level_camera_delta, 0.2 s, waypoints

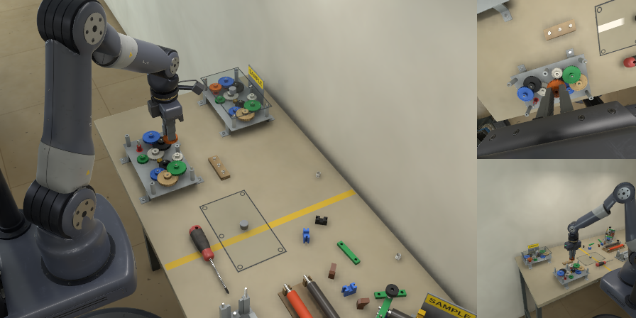R -187 940 1067, 0 100 -1, 44 -1 -90, 13. Base. Camera 1907, 0 70 72, 100 1 0

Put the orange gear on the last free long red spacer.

R455507524500500501487 B500500500
